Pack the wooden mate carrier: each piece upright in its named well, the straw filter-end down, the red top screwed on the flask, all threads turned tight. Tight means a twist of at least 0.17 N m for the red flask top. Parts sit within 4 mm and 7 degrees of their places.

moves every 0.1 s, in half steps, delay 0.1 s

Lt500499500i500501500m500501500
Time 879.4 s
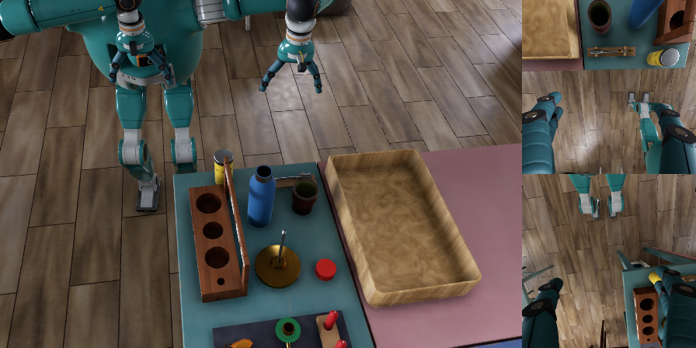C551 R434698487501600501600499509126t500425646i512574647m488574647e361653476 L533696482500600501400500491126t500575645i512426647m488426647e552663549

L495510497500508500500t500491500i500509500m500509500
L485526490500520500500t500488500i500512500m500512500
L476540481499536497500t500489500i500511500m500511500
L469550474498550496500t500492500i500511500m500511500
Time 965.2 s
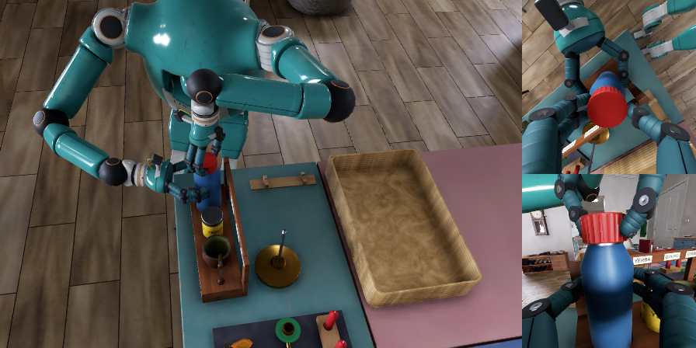C551 R479730427600500493493500400061t500460645i512537646m488537646e365738480 L482712428501600500556500583043t500529645i512468647m488470646e553670440

hold
hold
Rt500519497i500484498m500485498 Lt500483495i500516496m500514496
R500500500503500499500t500507500i500495500m500495500 L500500500500498500500t500494499i500506499m500505499
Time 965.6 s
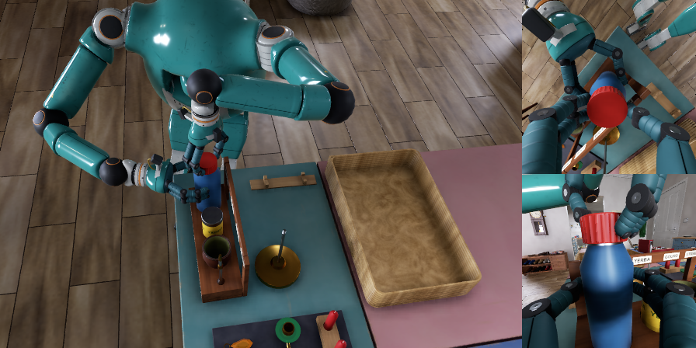C551 R479730427600500492492500400061t500459645i512537646m488537646e365738481 L482712428501600500567500575043t500529645i512468647m488470646e553671440

Rt500499500i500501500m500501500 Lt500501500i500499500m500499500
R497500501t500498500i500502500m500502500 L500498500t500502500i500498500m500498500
R484500501t500498500i500503500m500503500 L500488500500498500500t500503500i500497500m500497500
R467500502t500497500i500504500m500504500 L500474500500496500500t500504500i500496500m500496500e498484503
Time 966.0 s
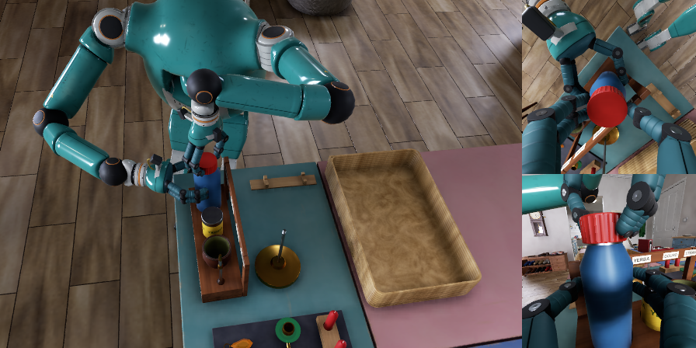C551 R478730427600500492492501400065t500457646i512539647m488539647e364738481 L482712428501600500566500575047t500532645i512466647m488468647e553671440

R445500506t500489500i500512500m500512500 L499458502500492500500t500513500i500489500m500487500e499466509
R427498508t500489500i500514500m500513500 L501448503500490500500t500513501m500486500e496454512
R421498506 L500444500500490500500m500490500e494454513
R423500505i500505500 L500446500500490500500m500497500e494458513
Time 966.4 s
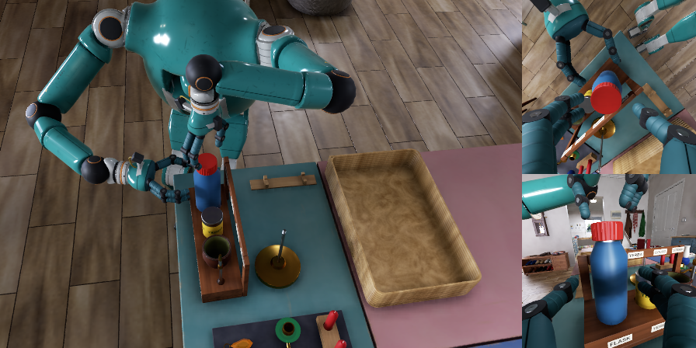C551 R467730428600500492492501400084t500448646i512549647m488549647e358738487 L482704428501600500562500579067t500542645i512457647m488457647e552664441

R439502504 L500456500501492498500t500502500e492464512
R457498502m500501500 L500468500500494500500e495470511
R479500502 L500486500
hold
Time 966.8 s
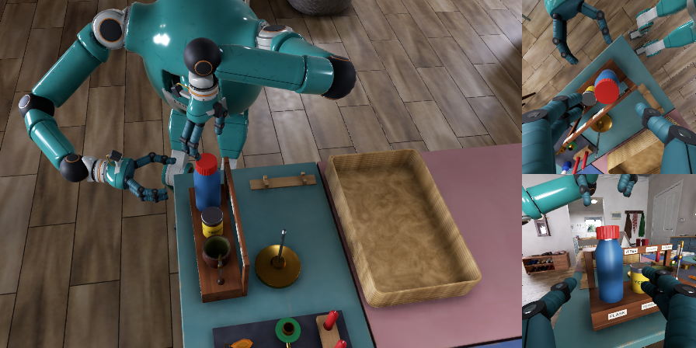C551 R454730429600500492492501400091t500445646i512554647m488553647e351737493 L481694428501600500557500582074t500546646i512455647m488454647e551656444

hold
L500500500
R500500500
hold
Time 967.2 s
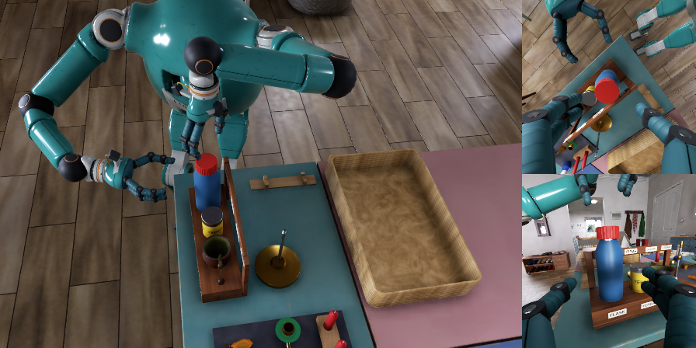C551 R453730429600500492492501400092t500445646i512554647m488554647e351737494 L482694428501600500556500583075t500546646i512455647m488454647e551656444

hold
hold
hold
hold
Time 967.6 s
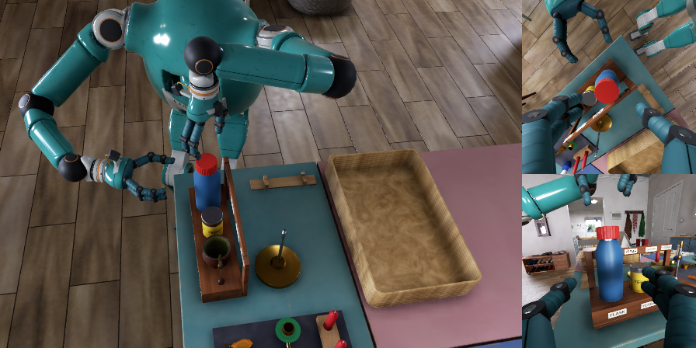C551 R453730429600500492492501400092t500445646i512554647m488554647e351737494 L482694428501600500556500583075t500546646i512455647m488454647e551656444

done
